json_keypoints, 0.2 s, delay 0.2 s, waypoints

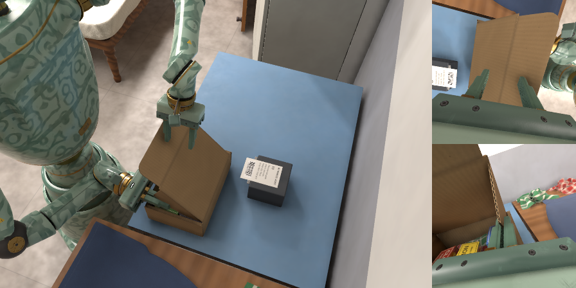R 466 -120 108, 100 -8 -1, -8 -99 -7, 3. L 464 2 252, -1 -25 -97, -100 0 1, 57. Base. Camera 751 -496 1063, -20 53 -83, 94 35 0
{"right": {"points": [345.9, -110.5, 109.3, 466.4, -108.2, 108.9, 464.6, -130.9, 107.4]}, "left": {"points": [464.5, 31.7, 368.4, 425.2, 2.0, 252.4, 502.1, 2.2, 251.8]}, "base": [0.0, 0.0, 0.000]}

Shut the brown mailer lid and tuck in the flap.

{"right": {"points": [346.8, -110.1, 111.5, 467.4, -106.9, 109.1, 465.5, -131.4, 107.7]}, "left": {"points": [461.0, 31.9, 356.6, 421.1, 2.7, 240.7, 497.8, 3.3, 239.6]}, "base": [0.1, 0.0, 0.000]}
